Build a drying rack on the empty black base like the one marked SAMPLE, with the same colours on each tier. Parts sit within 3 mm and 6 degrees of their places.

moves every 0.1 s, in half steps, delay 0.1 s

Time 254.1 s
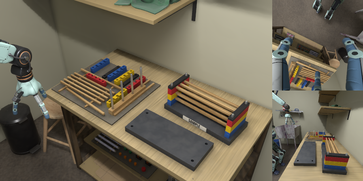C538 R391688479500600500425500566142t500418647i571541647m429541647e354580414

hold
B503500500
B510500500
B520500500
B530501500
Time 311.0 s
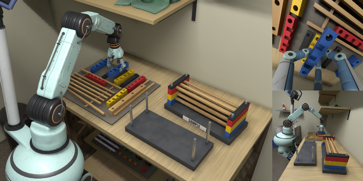C538 R468724599502600501425501566022t500475646i511510645m487510644e436617528

R525464398498504498500
R525460398498502498500t500510497i497492497m503494498
R523456398
R524454400498500498500
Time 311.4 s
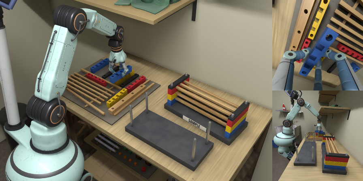C538 R473717577503600501426502567022t500474647i511510645m487510644e433606512

R526452402496498499500
R526450406496496499500
R526448406498494498500
R526448406498494498500
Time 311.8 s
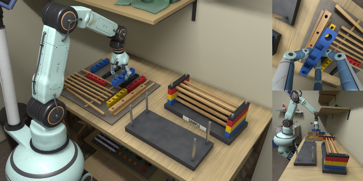C538 R479706556505600500425504566022t500474647i511509645m487509644e427598497

R527446408498494498500
R529446412498496498500
R530450418496496499500m501494498
R526460434
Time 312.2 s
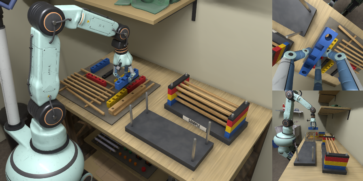C538 R485694534506600499422505563022t500474647i511509645m487509644e419594487

R519470455
R509484479
hold
Ri498492497
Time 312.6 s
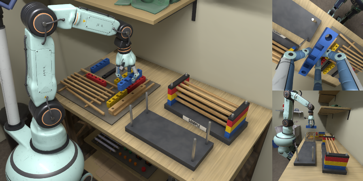C538 R488690528506600498422506562022t500474647i511509645m487509644e416594485

hold
R504502498
R512512486
R521526473500500498500
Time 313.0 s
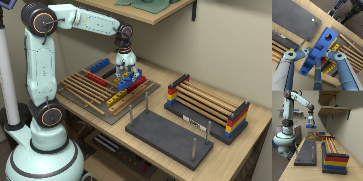C538 R488690527506600498422506562022t500474647i511509644m487509644e417594485

R531540460498498498500
R536546451496498499500
R531540460
R519532473
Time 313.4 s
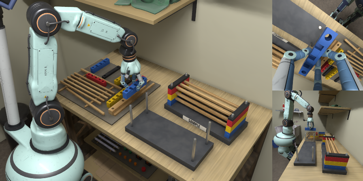C538 R496700518507600497421508561022t500474647i511509644m487509644e422595488

R508524487
R501520496m501495499
R500520500
R500522500
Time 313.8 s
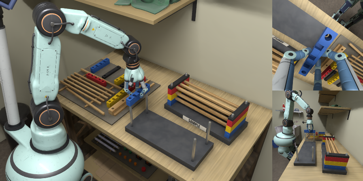C538 R497704516507600496421508561022t500474647i511509644m487509644e425596489

R500514500
hold
hold
R500524500t500511496i499491498
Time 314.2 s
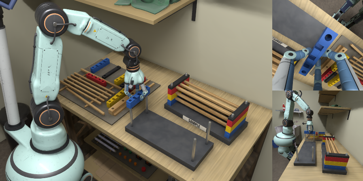C538 R497707516507600496422508561022t500474647i511509644m486509644e426596489

R500548500500502498500
R502564500
R500570500i495495497m504496498
R500574500502502500500
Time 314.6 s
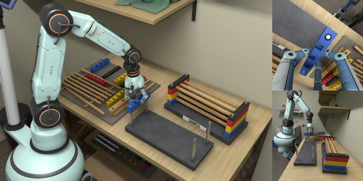C538 R497717516508600496422509562022t500474647i512509645m487509644e433599493

R500574500
R502566498
R500556498502500498500
R500546500
